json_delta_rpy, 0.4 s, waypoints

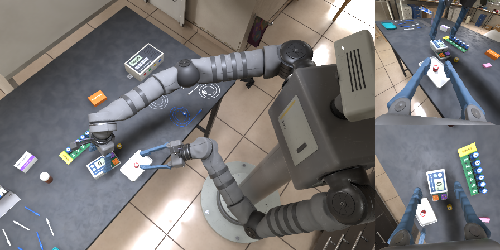R 751 -119 891, 22 11 -97, 45 -89 0, 90. L 586 -90 874, 93 -9 -36, -10 -100 0, 38. Camera 570 298 1981, -15 -42 -90, -98 19 7

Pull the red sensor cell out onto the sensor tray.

{"right": {"position": {"x": -8.4, "y": -3.9, "z": 61.9}, "rotation": {"roll": 0.0, "pitch": 0.4, "yaw": 0.1}}, "left": {"position": {"x": -33.7, "y": 4.0, "z": 40.6}, "rotation": {"roll": 0.1, "pitch": 0.0, "yaw": 0.3}}}
